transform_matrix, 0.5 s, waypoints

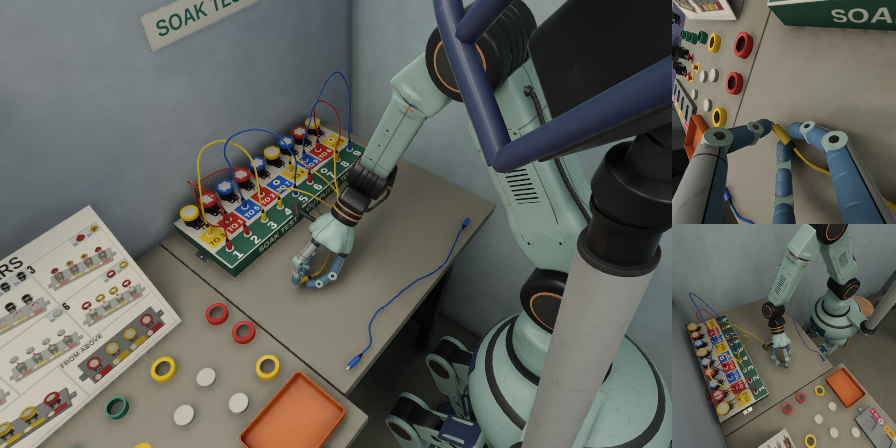R 386 152 21, 13 68 -72, -12 -71 -69, 19, tips 0 -24 147, 12 7 147, -12 7 147. Base. Camera -1 489 781, 43 -49 -76, -77 -64 -3
matrix: 0.984 -0.123 0.131 0.386 -0.179 -0.711 0.680 0.152 0.009 -0.692 -0.722 0.021; gripper: 0.019; thumb: 0.000 -0.024 0.147; index: 0.012 0.007 0.147; middle: -0.012 0.007 0.147
base: 0.000 0.000 0.000

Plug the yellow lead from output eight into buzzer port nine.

matrix: 0.983 -0.094 0.156 0.385 -0.182 -0.541 0.821 0.150 0.007 -0.836 -0.549 0.022; gripper: 0.018; index: 0.012 0.006 0.146
